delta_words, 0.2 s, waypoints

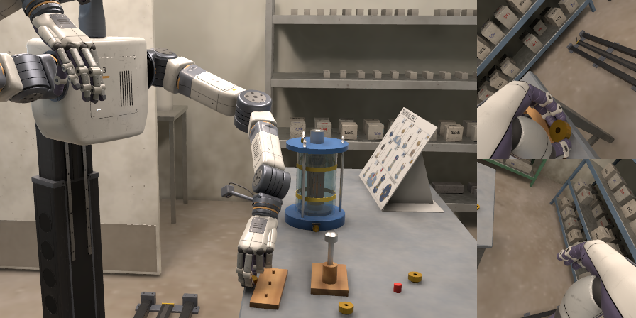R -284 127 1060, 0 100 0, 77 0 -63, 96, tips 15 -12 123, 21 106 124, 4 106 125, -13 107 122, -28 104 102. L 28 560 1233, 0 100 0, 33 0 94, 23, tips 15 -26 124, 24 -64 126, 6 -65 125, -10 -40 62, -21 -39 56. Base. Camera 577, 0 23 97, 100 0 0

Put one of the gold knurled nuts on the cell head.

R right 0t500500500 L up 24 ccw 2 close 15t501491498i499505499m500505498r500500497l500500498 B500500500
